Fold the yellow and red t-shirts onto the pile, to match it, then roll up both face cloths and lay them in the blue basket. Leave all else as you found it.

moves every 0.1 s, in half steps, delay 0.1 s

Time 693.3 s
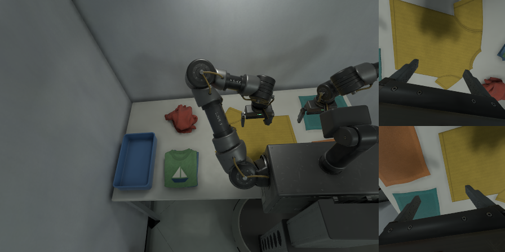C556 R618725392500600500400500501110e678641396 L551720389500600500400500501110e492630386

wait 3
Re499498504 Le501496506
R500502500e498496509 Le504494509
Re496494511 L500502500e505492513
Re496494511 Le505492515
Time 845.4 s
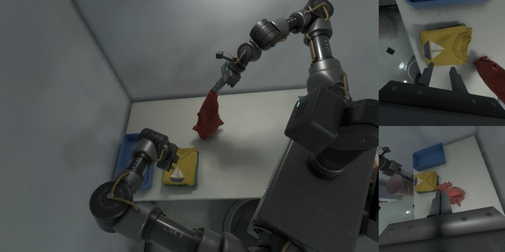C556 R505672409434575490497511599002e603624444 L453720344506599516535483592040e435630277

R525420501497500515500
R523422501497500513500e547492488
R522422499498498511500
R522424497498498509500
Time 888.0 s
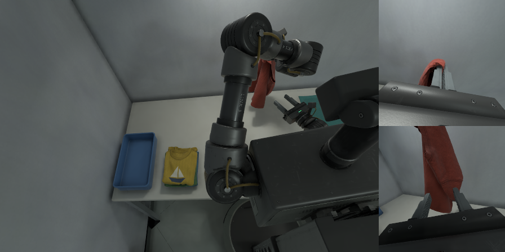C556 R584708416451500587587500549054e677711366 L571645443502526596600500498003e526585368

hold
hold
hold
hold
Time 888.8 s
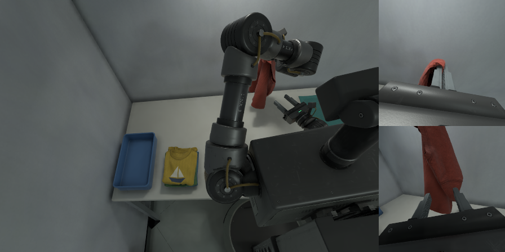C556 R584708416451500587587500549054e677711366 L571645443502526596600500498003e526585368

hold
hold
hold
hold
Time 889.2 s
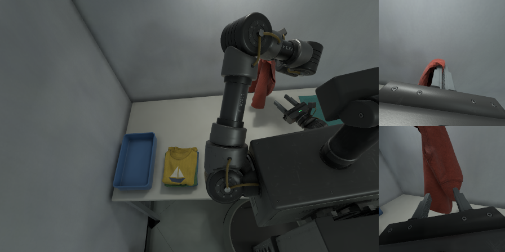C556 R584708416451500587587500549054e677711366 L571645443502526596600500498003e526585368

hold
hold
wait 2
R491498514500504502497e489510496
R484496530500506502500e476518495
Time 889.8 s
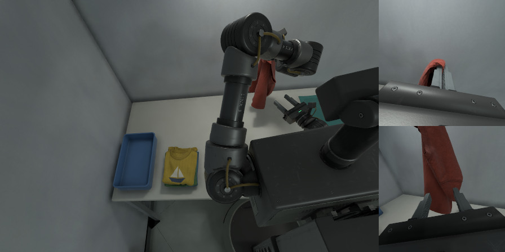C556 R584708416451500587587500549054e677711366 L571645443502526596600500498003e526585368

R482498539500508500500e470522494
R484498538500508500495e472522494
R485498538500508500500
R487500533500508500500
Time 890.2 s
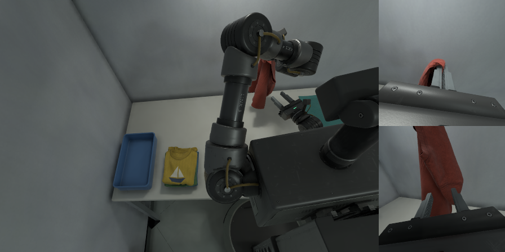C556 R580708423455500589589500545046e672715365 L571645443502526596600500498003e526585368

R487498533500506500500
R485500534
R487500533
R486500532
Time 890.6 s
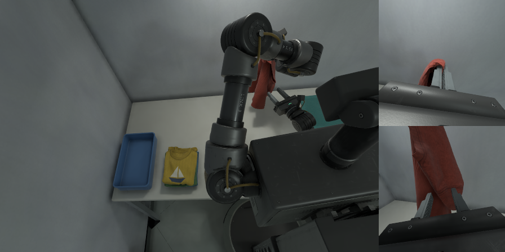C556 R578707430459500591591500541046e667715368 L571645443502526597600500498003e526585368

R489498525
R489498517500500500490
R493500506
R494500501500500500481
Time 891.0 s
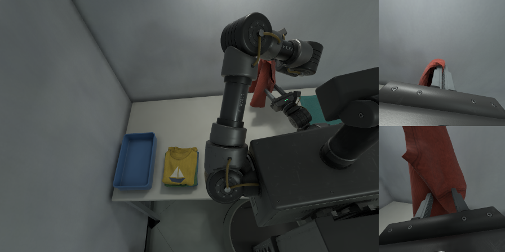C556 R575707435459499591591500541046e665713371 L571645443502526596600500498003e526585368

R495500497
R495500497500500500490
R495500497
R496500499500500500493
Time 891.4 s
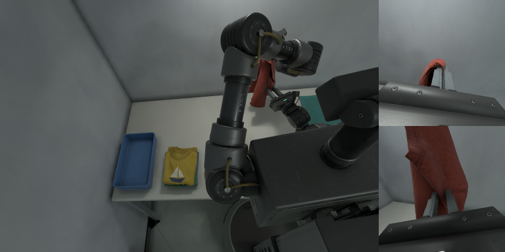C556 R574707435459499591591501541017e664714371 L571645443502526596600500498003e526585368

R495500497
R497500496500500500497
R498500498500500500495
R500500500500500500506
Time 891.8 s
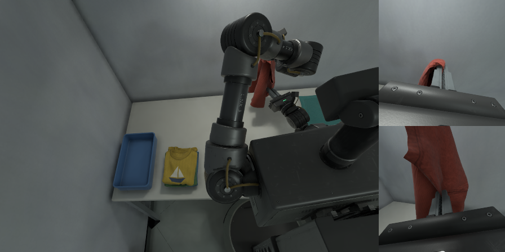C556 R573707435459500591591500541003e663714371 L571645443502526596600500498003e526585368

R500500500500500500495
hold
R498498498
hold
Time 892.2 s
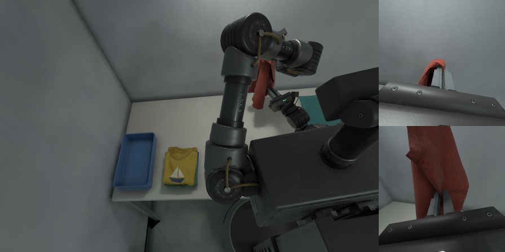C556 R573708435459500591591500541008e663714371 L571645443502526596600500498003e526585368

hold
hold
hold
hold
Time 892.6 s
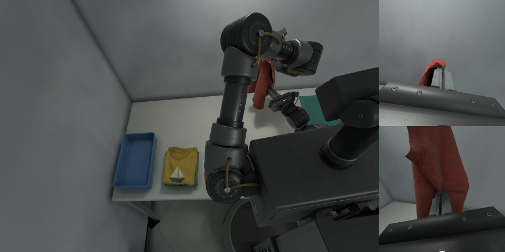C556 R573707435459500591591500541002e663715371 L571645443502526596600500498003e526585368

hold
hold
hold
hold
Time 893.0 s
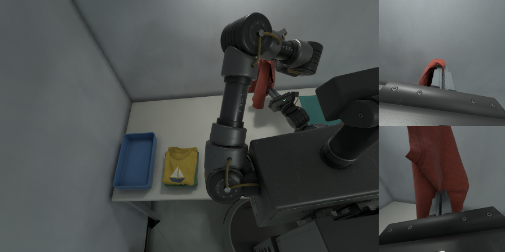C556 R573707435459500591591500541002e663715371 L571645443502526596600500498003e526585368

hold
hold
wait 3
R508492500496496489500 L484494499496490493500
R515482501492490479500 L467490501490484484500e489482488
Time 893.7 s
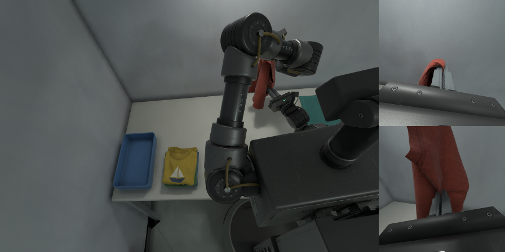C556 R573707435459500591591500541002e663714371 L571645443502526596600500499003e526585368

R521472502488488474500 L459486500487480478500e486470481
R518472500488488474500 L459488498485480479500e480474482
R516472501488488472500 L461490498485480479500e476484491
R515472501488488472500 L461492500485480479500e477482488
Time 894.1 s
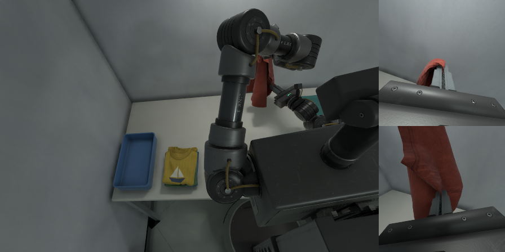C556 R576703435454512588588490547002e671705376 L564643443494534594599488511003e523581365

R515470501488488472500 L461492500485480479500e482478483
R512470499488486474500 L463494500485480479500e481482486
R514470497488488474500e546314564 L465494497488480480500
R514472497488488474500e522290565 L467494499488482480500
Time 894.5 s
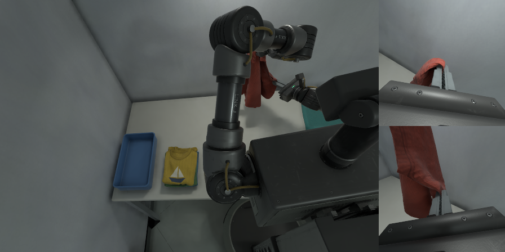C556 R579696436450529582579477556002e682685385 L556641443486546588593474528003e518577363

R516474501488490474500e495292556 L465496499486482481500
R517474505486490472500 L463498500486480481500
R520472506486490470500 L465500497486480481500
R520468506486490470500 L467498497487480478500e475496497
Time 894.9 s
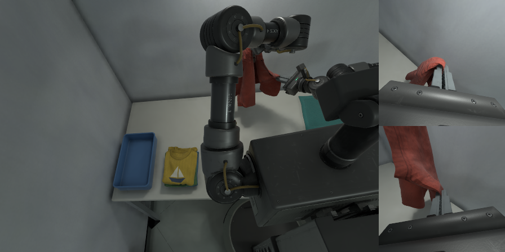C556 R582690436451542576570468564002e683648395 L549641443482555581584465542003e513577363

R517466503486490470500 L469498498487480478500e480488490
R513464501486490470500 L469498498487480478500e481488490
R511462502486490470500 L469502498485480479500
R507464503486490472500 L467504497485480479500
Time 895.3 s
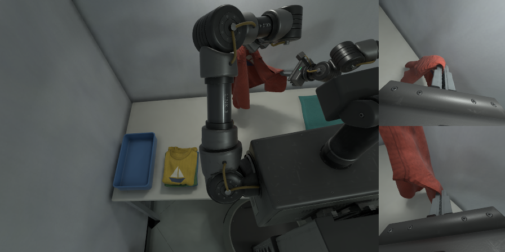C556 R586683436456558568558461571002e677624396 L543641443481565573571458556003e508575362

R507462505488488474500 L467504499485480479500
R507460505488488472500 L469504498485480479500
R509458504488488472500 L473504498488480480500
R507458503488490474500 L473506498488480480500
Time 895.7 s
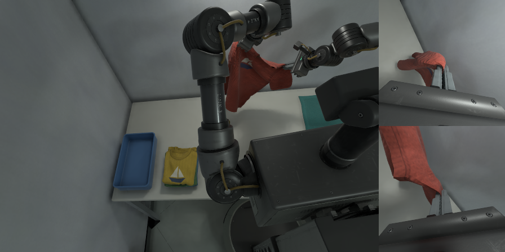C556 R587676437463571560545458579002e673611394 L536642442482575564556455569003e502576363

R507456503488490474500 L473506498485480479500
R505456503488488472500 L473506498485480479500
R503456505488488472500 L475506497487480478500e478504501
R503456504490488471500 L475506497487480478500e483498495
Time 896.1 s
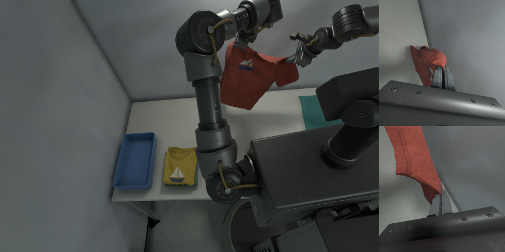C556 R589668438471581552533457584002e667601392 L532643442485582555541455579003e497578364

R503454504490488473500 L477506497485480479500e483500495
R501452504488488474500 L479508496485480479500e480506502
R499452504488490474500e436444479 L481510496485480479500
R497454505488490472500e428436470 L479512498488480480500
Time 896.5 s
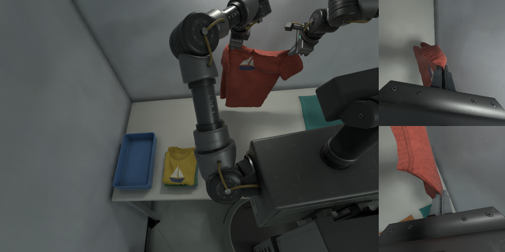C556 R589659439483588544518459590002e658592390 L527644441491589545523458588003e493579364

R497452505490490471500e421436465 L479512496488480480500
R496450503488488472500e416440462 L481512496485480479500
R498464502492492479500e437460470 L487508497488486484500
R500482502
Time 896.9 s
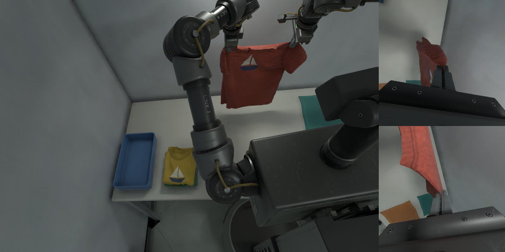C556 R588649440499594534502466594002e643579383 L523647441499594534503466594003e488581366

L502500500
hold
R504500499
hold
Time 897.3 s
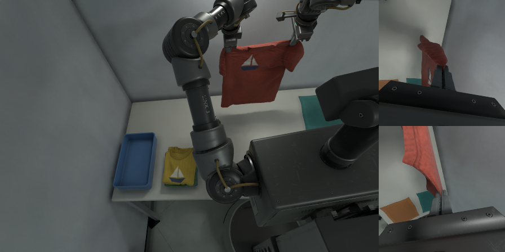C556 R589648440501594534501466594002e639577381 L523647441500594533502467594003e487582366

L496500499
R495498497 L496500499
L498500498
hold
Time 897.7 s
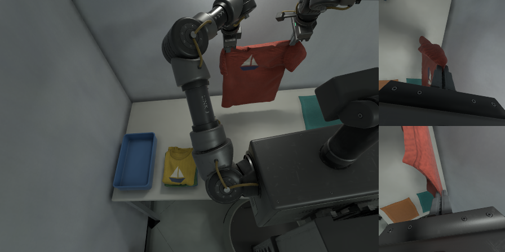C556 R588647440501594534501466594002e639577381 L522647441500594533502467594003e487582366

hold
hold
hold
hold
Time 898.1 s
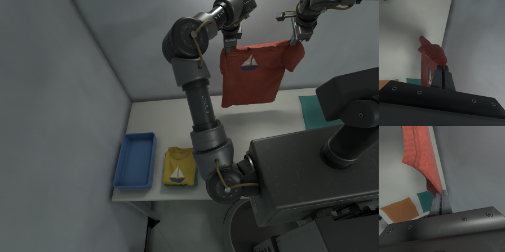C556 R588647440501594534501466594002e639577381 L523647440500594533502467594003e486582366

hold
hold
hold
hold
hold
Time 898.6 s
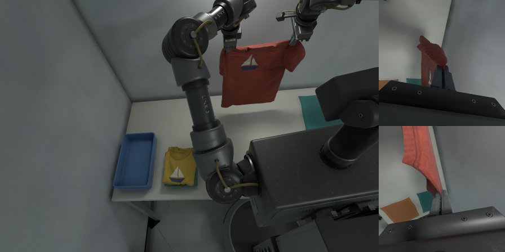C556 R588647440501594534501466594002e639577381 L522647440500594533502467594003e486582366

hold
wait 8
R503510532504498499500 L501510533504498499500
R504522567506498501500 L501520565508498498500
R505530581508500500500 L503530581508500500500
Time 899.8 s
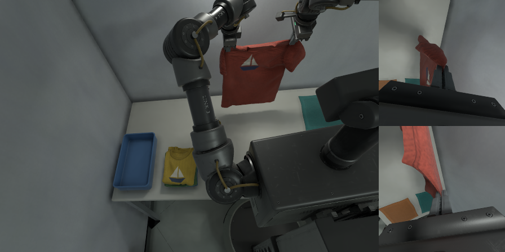C556 R588648443501594535500465594002e638578382 L523648444500594535501465594003e487583367

R504532577508500500500 L502532575508500500500
R503532553510500500500 L503532553510500500500
R500530531510500500500 L500528531510498500500
R500528508508500500500 L500528508
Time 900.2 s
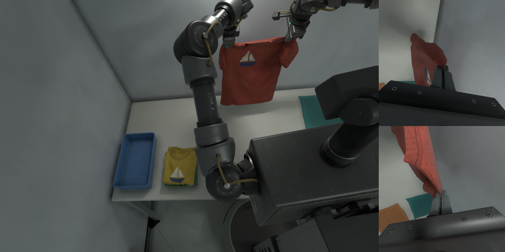C556 R589655457500592540501460592002e635584388 L523655458501592540501460592003e492590374

R499530496 L499530494504500499500
R501534487 L499534488
R501538484 L499538486
R500538480 L500540480
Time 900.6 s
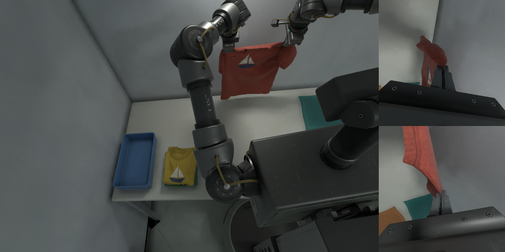C556 R589661456500591543501457591002e637587390 L523661457501591542501458591003e489594375

R501538475 L499540474
R501542465498500500500 L499542465498500500500
R499548455496500499500 L499548457496500501500e475508497
R499552447494500499500 L499550447496500501500
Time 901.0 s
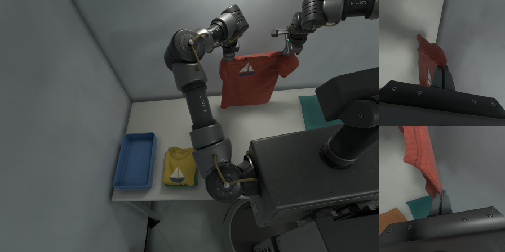C556 R589670450500591542501458591002e640589392 L523670451501591542501458591003e484596376

R499556439e509510506 L499554439494500499500
R501556434496500501500e509510506 L496556433494500499500
R498554433494498499500e504512507 L498556433494500499500
R501556434e501518512 L499558435
